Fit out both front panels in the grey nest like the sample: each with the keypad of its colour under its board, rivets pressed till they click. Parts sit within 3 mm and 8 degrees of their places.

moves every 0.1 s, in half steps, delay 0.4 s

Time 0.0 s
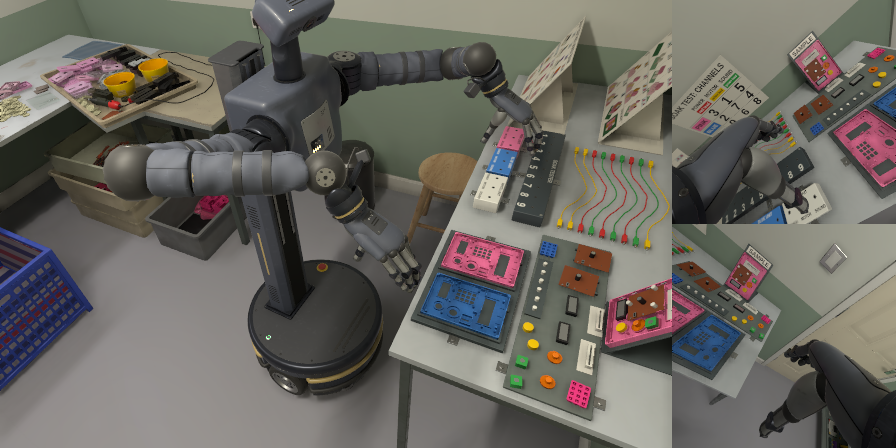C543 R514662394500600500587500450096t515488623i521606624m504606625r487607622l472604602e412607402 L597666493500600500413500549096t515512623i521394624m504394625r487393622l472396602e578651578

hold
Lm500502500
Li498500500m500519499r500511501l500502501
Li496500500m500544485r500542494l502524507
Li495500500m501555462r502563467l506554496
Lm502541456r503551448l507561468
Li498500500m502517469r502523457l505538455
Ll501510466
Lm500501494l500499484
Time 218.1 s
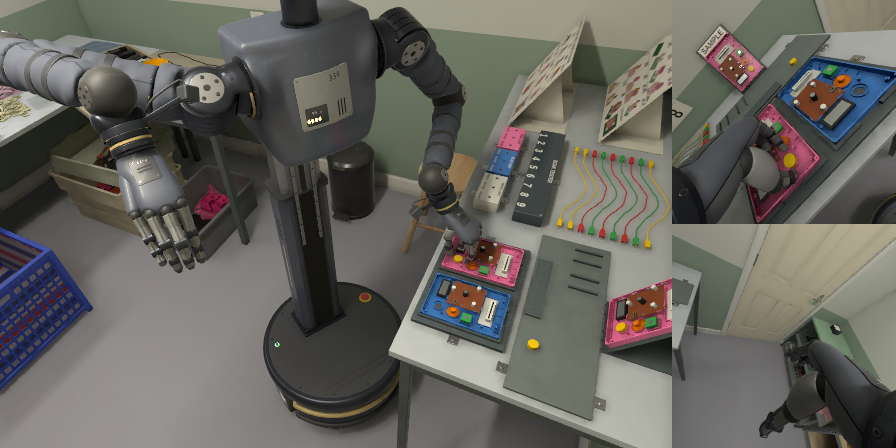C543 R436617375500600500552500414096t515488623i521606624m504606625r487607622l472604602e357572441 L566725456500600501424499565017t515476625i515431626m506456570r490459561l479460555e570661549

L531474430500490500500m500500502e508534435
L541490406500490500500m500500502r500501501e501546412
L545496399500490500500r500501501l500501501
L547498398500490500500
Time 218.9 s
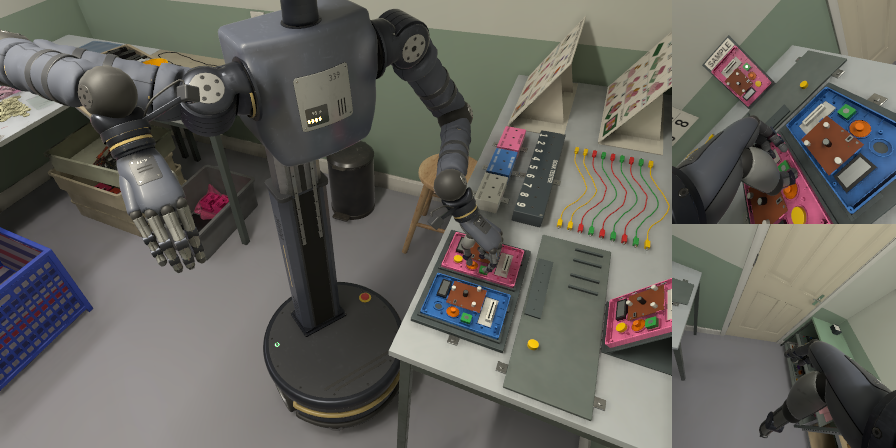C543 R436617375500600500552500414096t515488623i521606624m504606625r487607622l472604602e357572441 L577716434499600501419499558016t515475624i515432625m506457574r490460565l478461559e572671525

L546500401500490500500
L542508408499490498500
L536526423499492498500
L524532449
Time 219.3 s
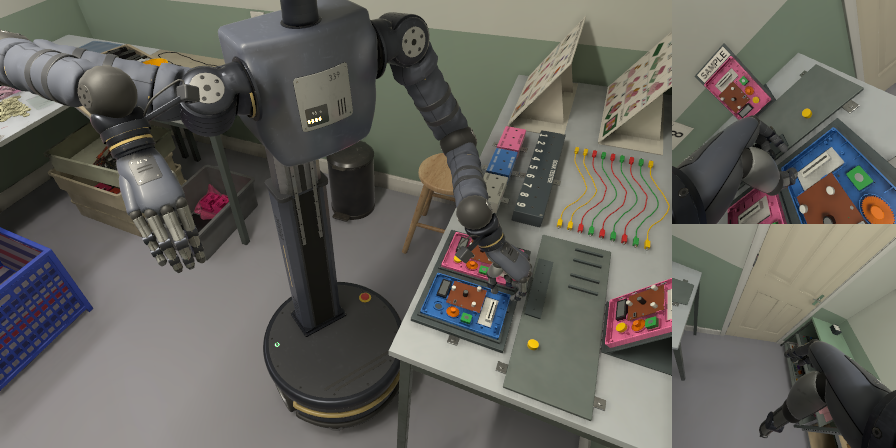C543 R436617375500600500552500414096t515488623i521606624m504606625r487607622l472604602e357572441 L587716411499600501414499551016t515475624i515432625m506457574r490460566l478461559e571674502

L511526480498498499500
L504514499
L499506504
hold
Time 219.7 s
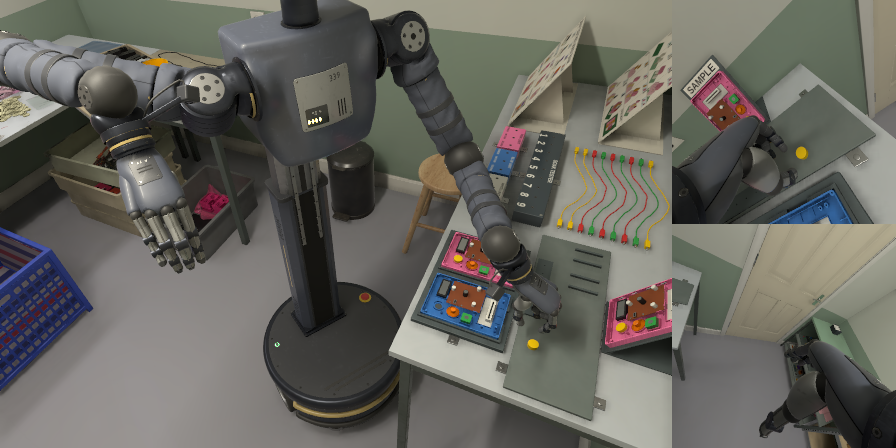C543 R436617375500600500552500414096t515488623i521606624m504606625r487607622l472604602e357572441 L595720393499600502411498545016t515475624i515432625m506457574r490460566l478461559e569671484

hold
hold
hold
hold
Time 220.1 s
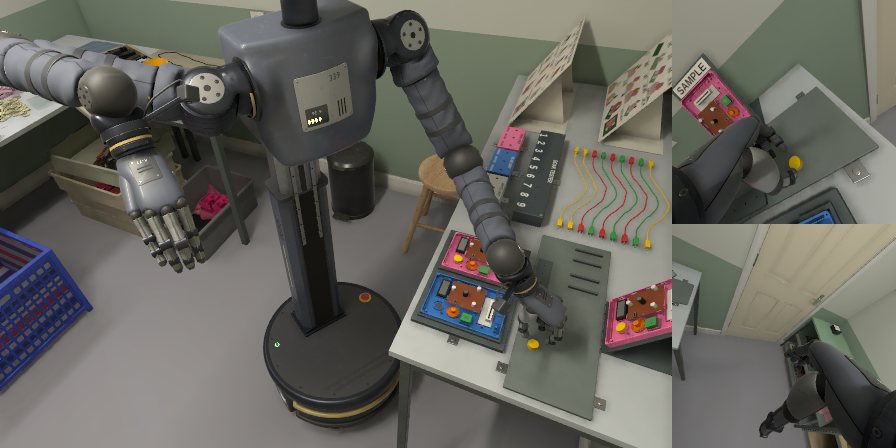C543 R436617375500600500552500414096t515488623i521606624m504606625r487607622l472604602e357572441 L596722392500600500411499545016t515475624i515432625m506457574r490460566l478461559e568672484

L500500500
hold
L500504500
L500510500
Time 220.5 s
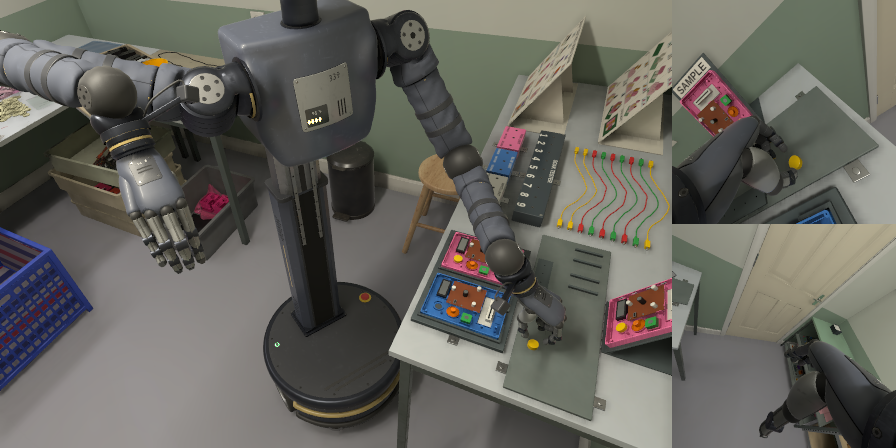C543 R436617375500600500552500414096t515488623i521606624m504606625r487607622l472604602e357572441 L596722392500600500411500545016t515475624i515432625m506457574r490460566l478461559e568672484

L500516500
L502522499
L500520500
L501512502
